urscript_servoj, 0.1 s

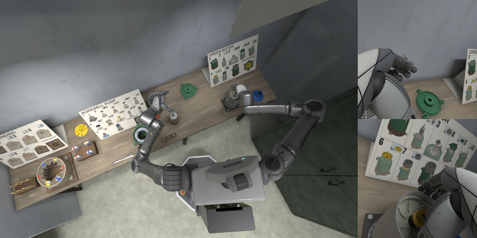R joints 73 65 -96 124 33 -68 103, 616 -228 171, 0 -1 -100, 99 -15 0, 104, tips 8 -16 130, 25 117 132, 7 118 132, -11 118 128. L joints 10 36 1 139 47 -77 71, 555 240 291, 19 -74 -64, -97 -26 0, 104, tips 8 15 130, 25 -117 132, 7 -117 133, -12 -118 128. Torso joints 812. Base. Camera 97 202 1436, 28 -1 -96, -7 -100 -1
servoj([1.2736, 1.1354, -1.6834, 2.1661, 0.5723, -1.1850, 1.7957]) # right
rq_move(0) # right
set_thumb([0.008, -0.016, 0.130]) # right
set_index([0.025, 0.117, 0.132]) # right
set_middle([0.007, 0.118, 0.132]) # right
set_ring([-0.011, 0.118, 0.128]) # right
servoj([0.1699, 0.6289, 0.0199, 2.4191, 0.8157, -1.3401, 1.2343]) # left
rq_move(0) # left
set_thumb([0.008, 0.015, 0.130]) # left
set_index([0.025, -0.117, 0.132]) # left
set_middle([0.007, -0.117, 0.133]) # left
set_ring([-0.012, -0.118, 0.128]) # left
set_torso([0.812])
set_base([0.000, 0.000, 0.0000])

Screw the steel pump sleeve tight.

servoj([1.3028, 1.2441, -1.7559, 2.1289, 0.5727, -0.7285, 1.3419]) # right
rq_move(1) # right
set_thumb([0.008, -0.015, 0.130]) # right
set_index([0.025, 0.118, 0.132]) # right
set_ring([-0.011, 0.118, 0.129]) # right
servoj([0.1722, 0.6298, 0.0195, 2.4186, 0.8155, -1.3420, 1.2357]) # left
set_index([0.025, -0.118, 0.132]) # left
set_ring([-0.012, -0.117, 0.129]) # left
set_base([0.000, 0.000, -0.0002])
